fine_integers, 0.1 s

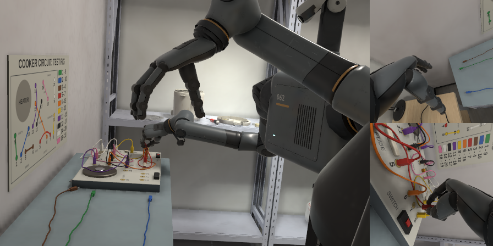R 319 -731 79, 7 -67 -74, 98 -11 18, 0, tips 15 37 123, 24 57 124, 6 45 63, -14 43 56. L 547 183 372, 0 0 -100, -100 0 0, 96, tips 17 13 122, 29 -106 123, 6 -107 125, -18 -107 121. Base. Camera 769 811 468, -37 -91 -17, -93 36 8
31863,-73095,7945,18969,15857,-5431,0,1454,3663,12284,2439,5694,12437,560,4480,6338,-1357,4282,5586,54726,18347,37211,22211,-22211,-7,9600,1693,1269,12195,2906,-10599,12348,560,-10691,12459,-1799,-10701,12100,0,0,0

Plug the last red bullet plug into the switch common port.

31727,-73072,7718,19110,15522,-4554,0,1843,4587,12010,2346,4768,12136,560,4482,6330,-1346,4286,5579,54704,18372,37216,22212,-22211,-2,9600,1693,1269,12195,2906,-10599,12348,560,-10691,12459,-1799,-10701,12100,7,-4,-2
